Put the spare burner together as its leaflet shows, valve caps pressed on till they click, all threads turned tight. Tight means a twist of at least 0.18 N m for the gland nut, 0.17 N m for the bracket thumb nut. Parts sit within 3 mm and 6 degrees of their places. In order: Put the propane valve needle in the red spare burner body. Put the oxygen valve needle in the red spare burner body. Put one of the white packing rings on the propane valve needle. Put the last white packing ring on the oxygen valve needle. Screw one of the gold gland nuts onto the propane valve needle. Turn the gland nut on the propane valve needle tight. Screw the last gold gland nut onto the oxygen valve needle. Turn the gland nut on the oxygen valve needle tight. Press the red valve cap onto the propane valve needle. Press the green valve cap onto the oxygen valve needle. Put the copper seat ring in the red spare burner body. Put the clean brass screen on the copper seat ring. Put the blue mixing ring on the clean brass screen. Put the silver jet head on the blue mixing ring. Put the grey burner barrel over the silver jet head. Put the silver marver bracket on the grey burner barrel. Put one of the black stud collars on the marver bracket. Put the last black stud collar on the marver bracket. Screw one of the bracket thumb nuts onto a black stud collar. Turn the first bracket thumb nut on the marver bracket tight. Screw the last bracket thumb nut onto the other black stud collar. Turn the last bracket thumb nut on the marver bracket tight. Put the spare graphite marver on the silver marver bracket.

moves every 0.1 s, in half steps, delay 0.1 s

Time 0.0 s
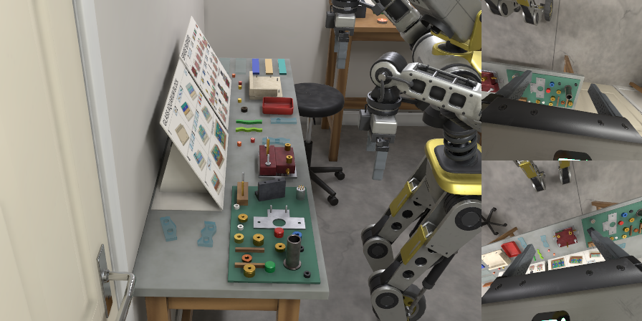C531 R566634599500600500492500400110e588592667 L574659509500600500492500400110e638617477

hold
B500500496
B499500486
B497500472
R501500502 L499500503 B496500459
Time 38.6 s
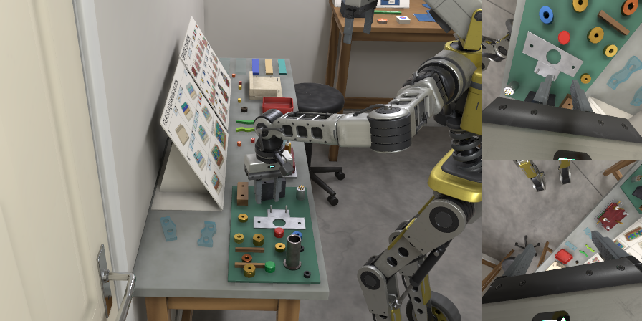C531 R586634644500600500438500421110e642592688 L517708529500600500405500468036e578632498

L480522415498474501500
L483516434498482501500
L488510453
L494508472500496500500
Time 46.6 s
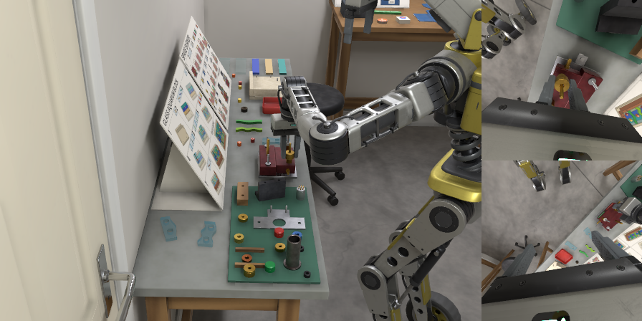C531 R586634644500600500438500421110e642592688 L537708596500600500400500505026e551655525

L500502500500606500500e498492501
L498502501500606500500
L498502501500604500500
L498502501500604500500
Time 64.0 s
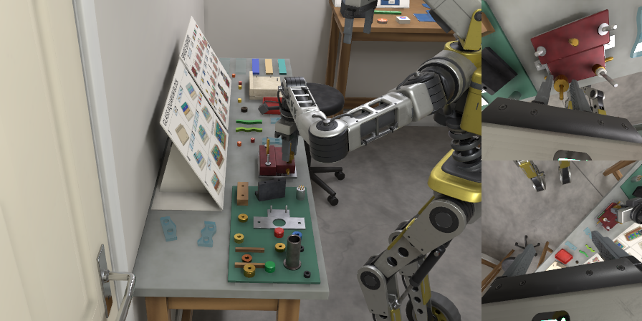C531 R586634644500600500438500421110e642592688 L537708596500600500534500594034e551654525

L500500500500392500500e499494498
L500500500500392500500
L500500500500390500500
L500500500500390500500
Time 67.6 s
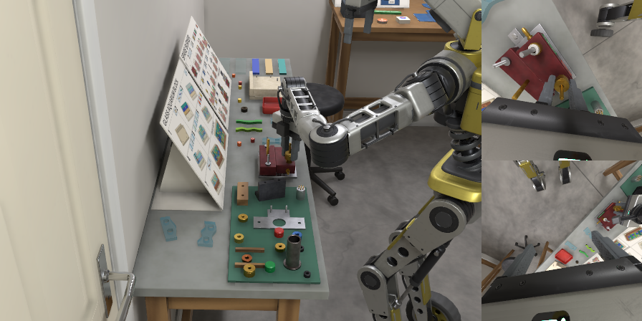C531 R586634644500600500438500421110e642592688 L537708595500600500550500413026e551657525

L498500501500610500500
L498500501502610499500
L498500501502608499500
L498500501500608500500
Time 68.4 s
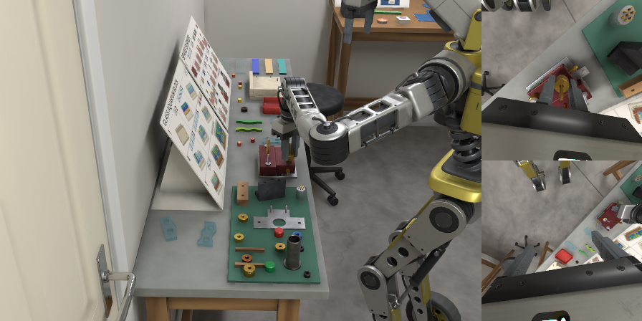C531 R586634644500600500438500421110e642592688 L537708595500600499407500463026e551656525

L499500503502610499500
L499500503502610499500e498490501
L499500503502608499500
L499500503502608499500
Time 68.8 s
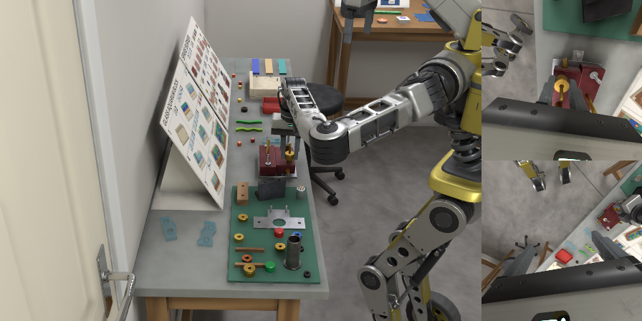C531 R586634644500600500438500421110e642592688 L537708595500600500405500533026e551654525

L499500503500610500500
L501500502500610500500
L501500502500610500500
L501500502500608500500
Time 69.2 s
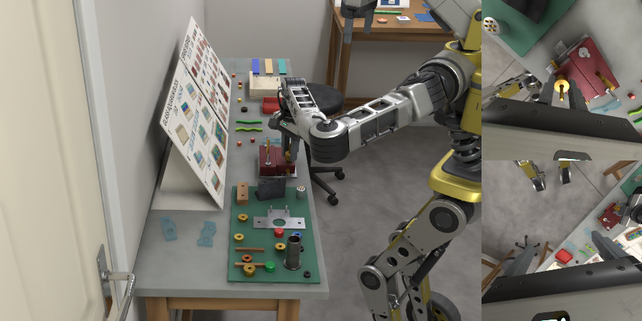C531 R586634644500600500438500421110e642592688 L537708595500600500468500595026e551654525

L501500502500608500500
L501500502500610500500
L501500502500610500500
L501500502500610500500
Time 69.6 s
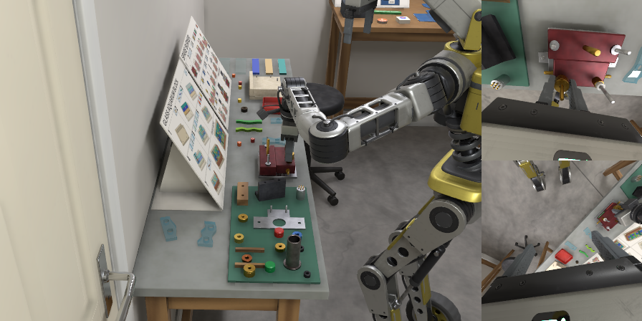C531 R586634644500600500438500421110e642592688 L537708595500600500546500589026e551654525

L500500500500608500500e498490501
L500500500500602500500
L500500500500564500500
L500500500500524500500
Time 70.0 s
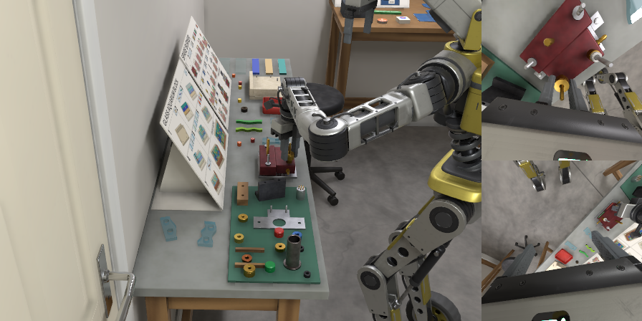C531 R586634644500600500438500421110e642592688 L537708596500600500590500543026e551653525

hold
hold
L500500500500500500510
L500500500500500500508
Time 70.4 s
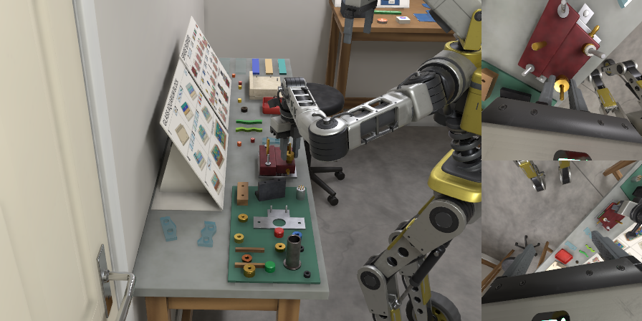C531 R586634644500600500438500421110e642592688 L537708596500600500592500539026e551653525

hold
hold
L500500500500492500500
L500500500500454500500
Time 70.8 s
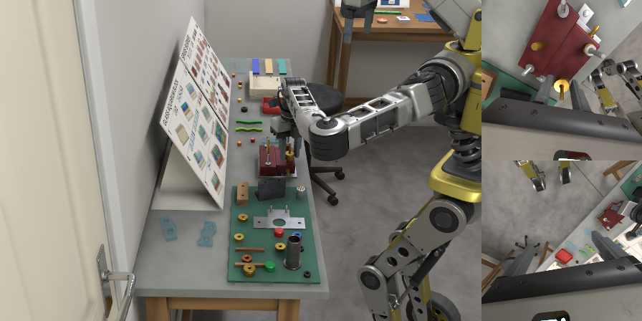C531 R586634644500600500438500421110e642592688 L537708596500600500592500539034e551653525

L500500500500414500500
L500500500500396500500
L500500500500392500500
L500500500500390500500
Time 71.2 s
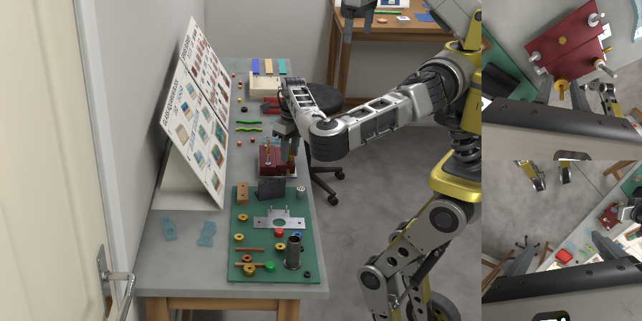C531 R586634644500600500438500421110e642592688 L537708596500600500552500585034e551654525

L500500500500390500500
L500500500499392498500
L500500500499392498500
L500500500500390500500
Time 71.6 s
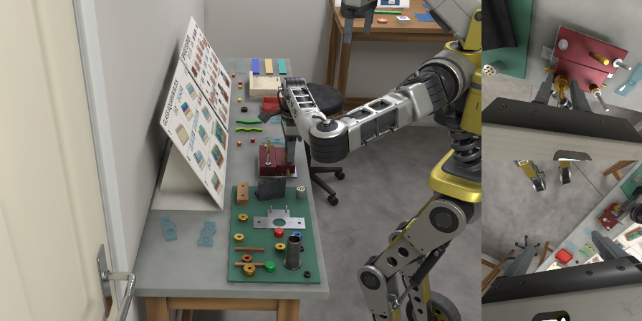C531 R586634644500600500438500421110e642592688 L537708596500600500474500597034e551655525

L500500500500390500500e500498500
L500500500500392500500
L500500500500392500500
L500500500500392500500
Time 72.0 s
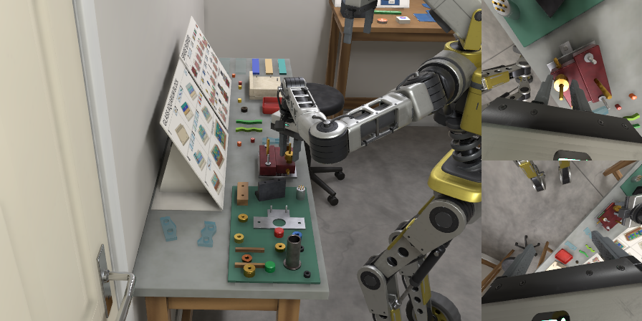C531 R586634644500600500438500421110e642592688 L537708596500600500412500548034e551655525

L500500500500392500500
L500500500499390498500
L500500500499390498500
L500500500500392500500e499498503
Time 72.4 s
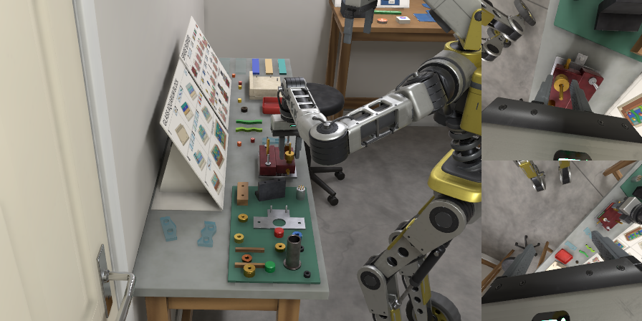C531 R586634644500600500438500421110e642592688 L537708596500600500405500469034e551656525

L500500500500392500500
L500500500500390500500
L500500500500390500500
L500500500500392500500
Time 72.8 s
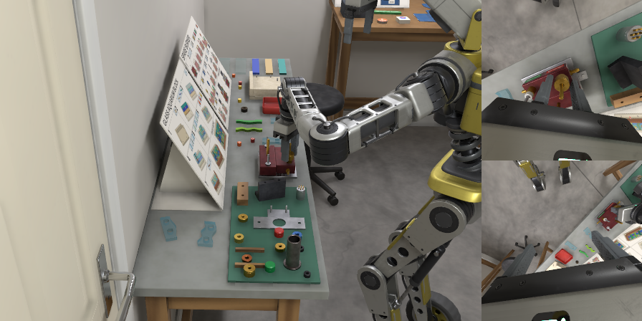C531 R586634644500600500438500421110e642592688 L536708596500600500456500410034e551656525

L502500499500392500500
L500500500500392500500
L500500500500392500500e499498503
L500500500500390500500
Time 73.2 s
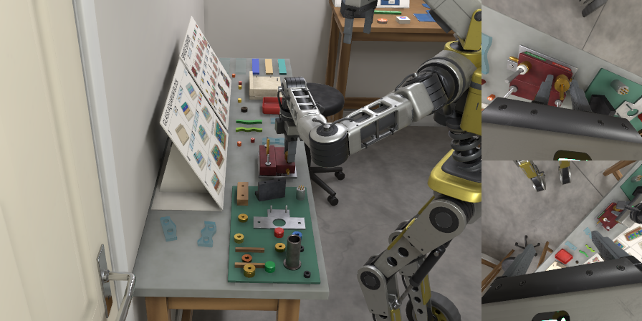C531 R586634644500600500438500421110e642592688 L537708596500600500534500406034e551657525

L500500500500390500500
L500500500500392500500
L500500500500398500500
L500500500500436500500
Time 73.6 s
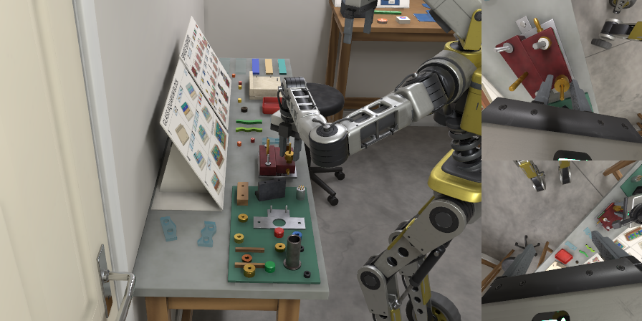C531 R586634644500600500438500421110e642592688 L537708596500600500591500460034e552658525

L500500500500476500500
hold
L500500500500500500466
hold
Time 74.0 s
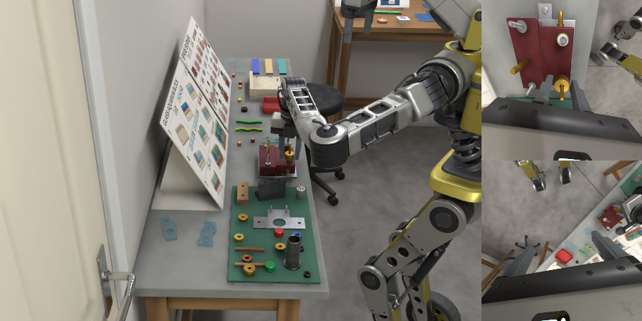C531 R586634644500600500438500421110e642592688 L537708596500600500598500478033e552658525

hold
hold
L500500500500508500500
L500500500500544500500
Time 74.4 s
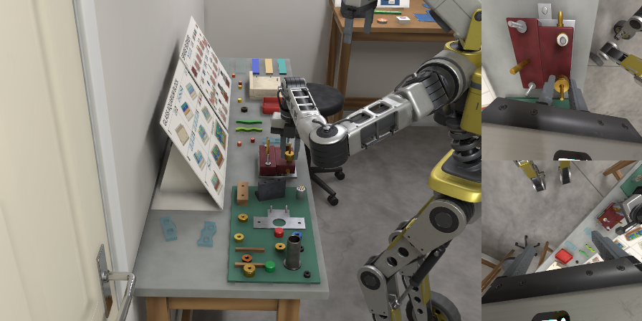C531 R586634644500600500438500421110e642592688 L537708596500600500597500476026e552658525

L500500500500584500500
L498500501500602500500
L498500501500606500500e497490499
L498500501500606500500
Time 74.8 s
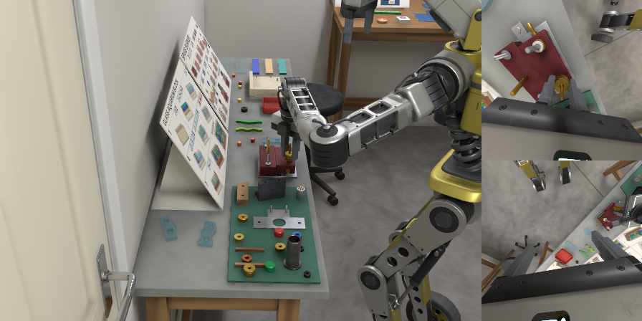C531 R586634644500600500438500421110e642592688 L537708595500600500560500420026e551657525

L498500501500606500500
L498500501500606500500
L498500501500606500500
L498500501500606500500
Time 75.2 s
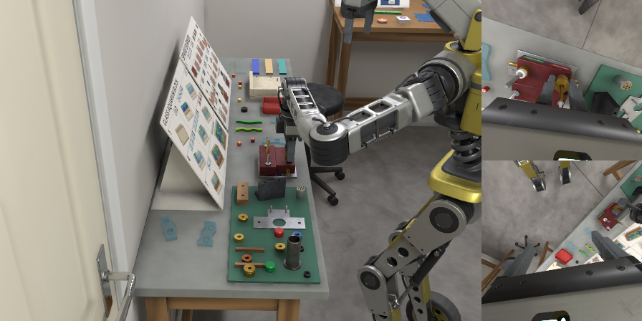C531 R586634644500600500438500421110e642592688 L537708595500600500476500403026e551656525

L498500501500606500500
L499500503500606500500
L499500503500606500500
L499500503500608500500
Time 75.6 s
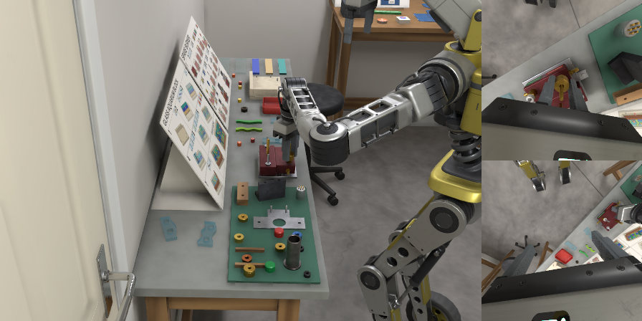C531 R586634644500600500438500421110e642592688 L537708595500600500414500448026e551656525

L499500503500608500500
L499500503500606500500e498492501
L499500503500606500500
L499500503500606500500
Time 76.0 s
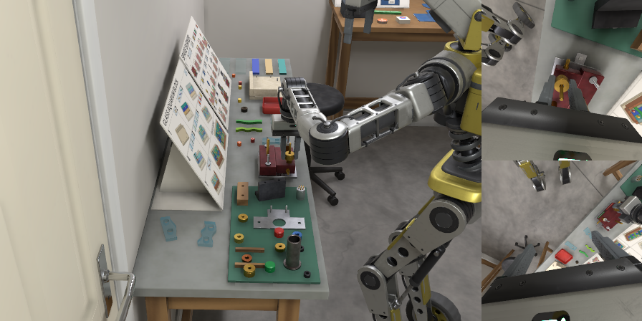C531 R586634644500600500438500421110e642592688 L537708595499600500401499515026e551655525

L499500503500606500500
L499500503500606500500
L501500502500606500500
L501500502500606500500
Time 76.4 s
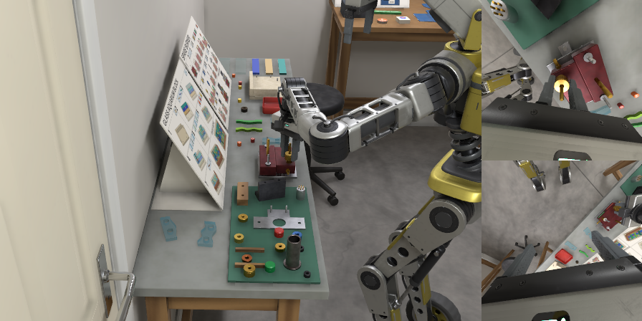C531 R586634644500600500438500421110e642592688 L537709595500600500441500581026e551655525

L501500502500606500500
L501500502500606500500
L501500502500608500500
L501500502500608500500e497492503
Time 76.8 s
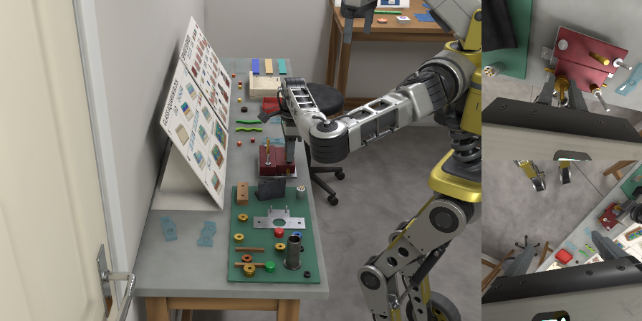C531 R586634644500600500438500421110e642592688 L537709595500600500515500599026e551655525

L501500502500608500500
L499500503500608500500
L500500500500604500500
L502500499500578500500
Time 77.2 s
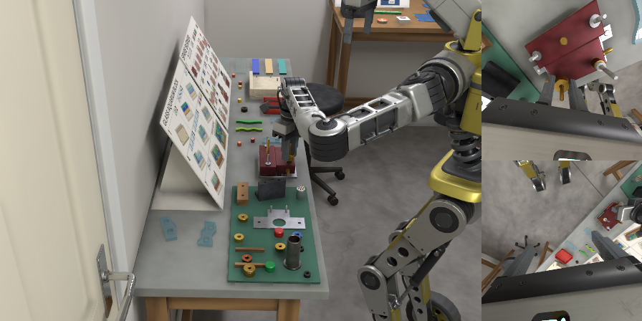C531 R586634644500600500438500421110e642592688 L537709596500600500584500555026e551654525

L502502499500546500500
L500502500500524500500
L500502500500512500500
L500500500500508500500
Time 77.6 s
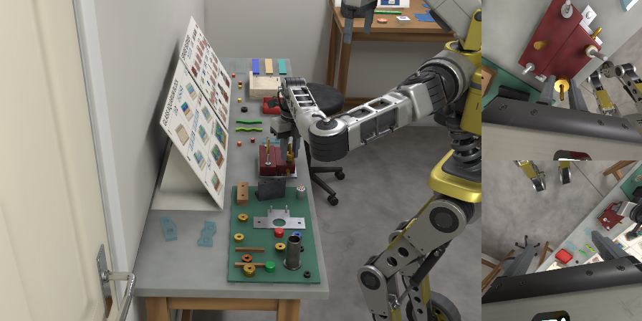C531 R586634644500600500438500421110e642592688 L537709596500600500591500542025e551654525

L500500500500506500500
hold
hold
L500500500500502500510
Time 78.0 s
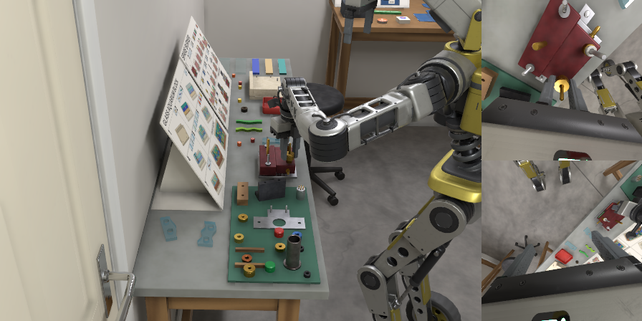C531 R586634644500600500438500421110e642592688 L537709596500600500592500540025e551654525

L500500500500502500508
hold
hold
hold
hold
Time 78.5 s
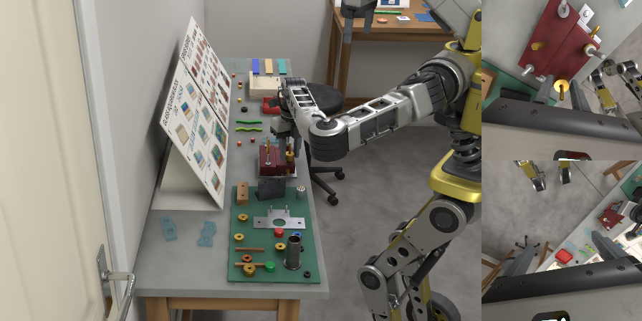C531 R586634644500600500438500421110e642592688 L537709596500600500592500539033e551654525

L500488500
L500472500
L500452500
L500440500
